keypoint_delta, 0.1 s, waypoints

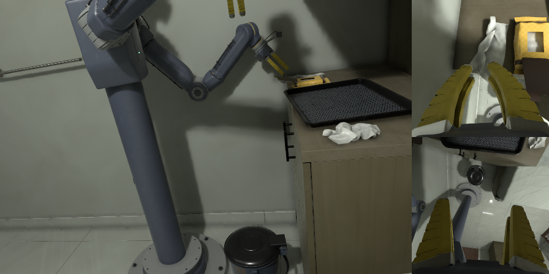R 93 24 987, 0 100 0, -9 0 -100, 110. L 310 300 1401, 61 79 0, -2 2 -100, 30. Camera 1252, -7 37 92, 98 18 0

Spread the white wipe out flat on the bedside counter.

R500500500 L539487479501500512501500490
